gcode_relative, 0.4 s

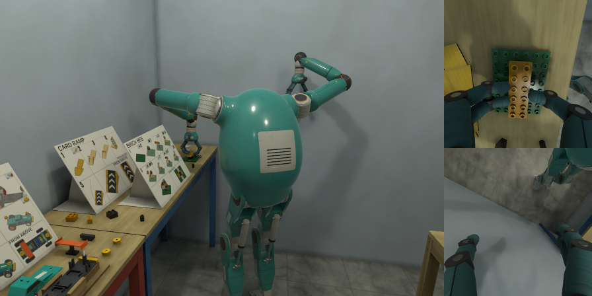R 293 -414 381, 0 1 -100, 0 100 1, 126, tips 0 -75 146, 12 74 147, -12 74 147. L 456 214 28, 1 1 -100, -57 -82 -2, 25, tips 0 23 129, 12 -19 130, -12 -19 130. Base. Camera -1367 690 568, 91 -34 -26, -35 -94 2

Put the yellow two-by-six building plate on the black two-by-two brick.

T2 G91 G1 X-0.3 Y0.2 Z-5.7 A0.0 B0.0 C0.0 S10.8
